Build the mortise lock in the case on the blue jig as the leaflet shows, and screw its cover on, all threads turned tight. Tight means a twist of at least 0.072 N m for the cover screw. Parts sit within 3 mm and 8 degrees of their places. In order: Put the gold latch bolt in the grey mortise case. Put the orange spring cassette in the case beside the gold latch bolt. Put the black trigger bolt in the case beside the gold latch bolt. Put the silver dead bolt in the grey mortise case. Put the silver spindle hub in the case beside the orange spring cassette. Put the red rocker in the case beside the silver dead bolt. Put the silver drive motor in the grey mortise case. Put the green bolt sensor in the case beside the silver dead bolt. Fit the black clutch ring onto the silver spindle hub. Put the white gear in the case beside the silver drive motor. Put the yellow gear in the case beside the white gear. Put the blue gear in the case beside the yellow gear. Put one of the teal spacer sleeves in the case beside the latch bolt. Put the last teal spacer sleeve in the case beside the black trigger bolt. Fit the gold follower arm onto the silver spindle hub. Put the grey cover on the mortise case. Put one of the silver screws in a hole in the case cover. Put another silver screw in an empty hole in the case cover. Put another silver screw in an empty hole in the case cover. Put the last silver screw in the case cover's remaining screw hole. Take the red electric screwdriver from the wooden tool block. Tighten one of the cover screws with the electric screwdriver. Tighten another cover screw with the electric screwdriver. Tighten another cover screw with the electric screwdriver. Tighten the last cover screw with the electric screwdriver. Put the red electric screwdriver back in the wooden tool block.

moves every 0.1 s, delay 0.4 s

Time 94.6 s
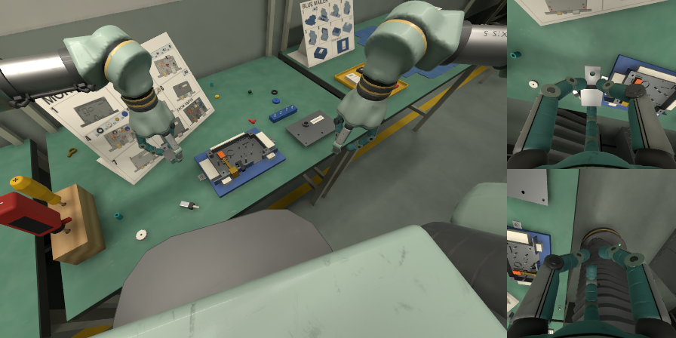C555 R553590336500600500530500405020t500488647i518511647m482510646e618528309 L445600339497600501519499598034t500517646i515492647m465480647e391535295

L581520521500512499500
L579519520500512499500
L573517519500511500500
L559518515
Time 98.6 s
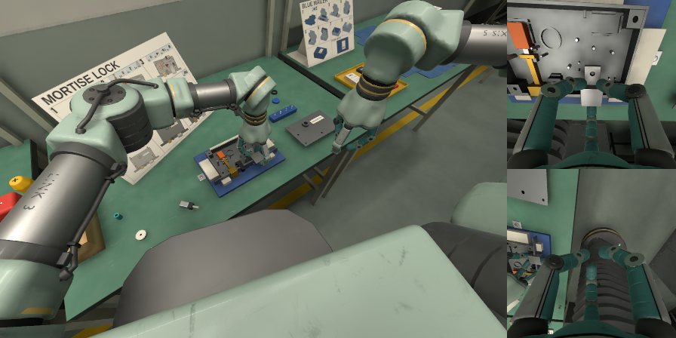C555 R552590336500600500530500405020t500488647i518511647m482510646e617528309 L497622354499600502540499592034t500517646i515492646m465480647e440551313

hold
Lt500503500i506497500m497498500
Lt500505500i509495500m496497500
Lt500506500i510494500m495497500
Li505497500
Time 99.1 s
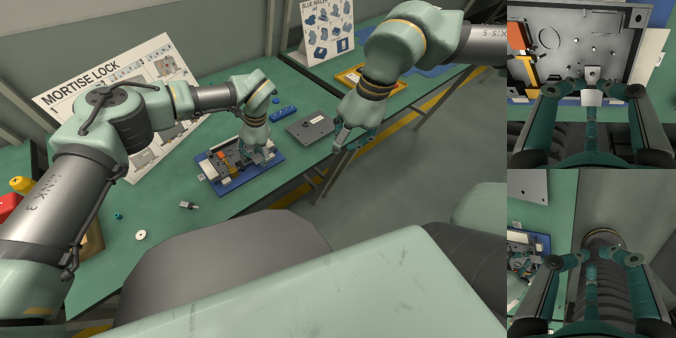C555 R552590336500600500530500405020t500488647i518511647m482510646e617528309 L497623354499600502540499592034t500517646i515492646m465480647e440552313

L500499498t500499500i498501500m500501500
Lt500498501i495502501m502501500
hold
Li497501500
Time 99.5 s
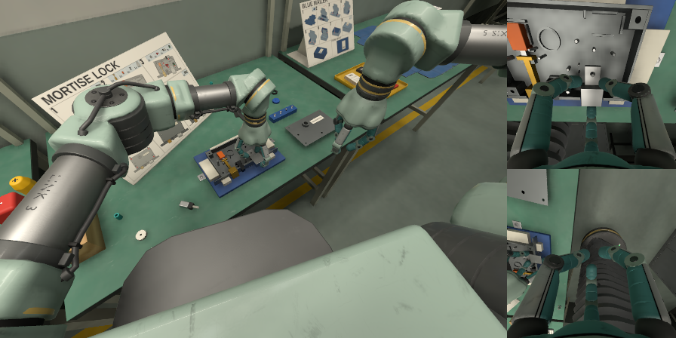C555 R552590336500600500530500405020t500488647i518511647m482510646e617528309 L497623354499600502540499592047t500522646i524488646m461477647e440552313

hold
Lm501500499
Li499500500
hold
